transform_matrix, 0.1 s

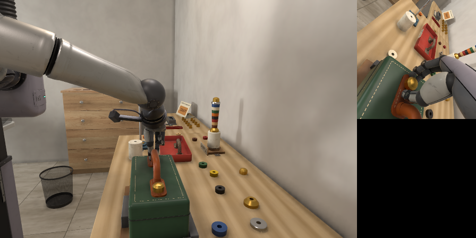R 480 -201 939, -1 -1 -100, 24 97 -1, 25, tips 13 21 105, 21 58 106, 5 58 105, -8 36 47. Base. Camera 451 -782 1168, 17 96 -21, 99 -17 2
matrix: -0.970 0.242 -0.005 0.480 0.242 0.970 -0.014 -0.201 0.002 -0.015 -1.000 0.939; gripper: 0.025; thumb: 0.013 0.021 0.105; index: 0.021 0.058 0.106; middle: 0.005 0.058 0.105; ring: -0.008 0.036 0.047
base: 0.000 0.000 0.000

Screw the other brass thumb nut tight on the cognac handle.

matrix: -0.927 -0.375 0.003 0.481 -0.375 0.927 -0.002 -0.199 -0.003 -0.003 -1.000 0.941; ring: -0.008 0.035 0.047
